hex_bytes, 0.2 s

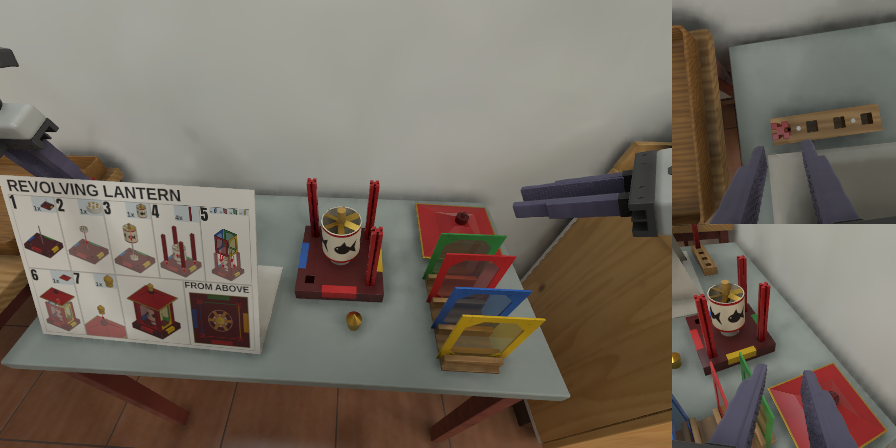R 302 310 341, -64 59 50, 61 0 79, 36. L -496 349 433, 1 97 26, 100 0 -5, 36. Base. Head 0 47. Camera 551, 0 73 69, 100 0 0

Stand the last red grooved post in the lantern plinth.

800800800800800800B7F8477FF8EA7FE80F80DB77800800800800800
